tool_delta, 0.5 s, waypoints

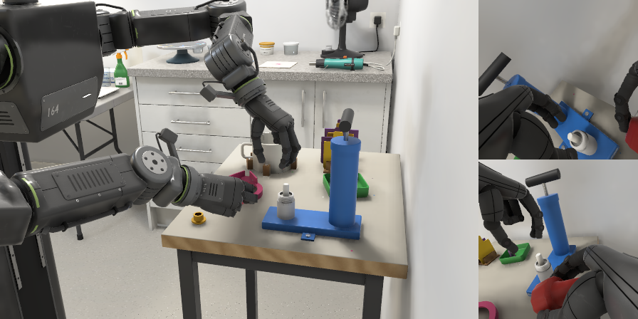R -18 360 763, 22 58 78, 96 0 -27, 33, tips 13 13 104, 20 58 105, 6 58 106, -8 36 47, -18 35 43. L 52 311 808, 1 100 0, -84 1 54, 34, tips 12 -16 104, 20 -62 105, 5 -63 105, -8 -34 55, -18 -33 50. Base. Camera 1292, -1 36 93, 100 3 0

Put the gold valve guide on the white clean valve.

R500500500500500500485t502523495i498487496m500491497r500499501l500500500 L563612504499500514501t500500500r500500500l500500500 B500500500
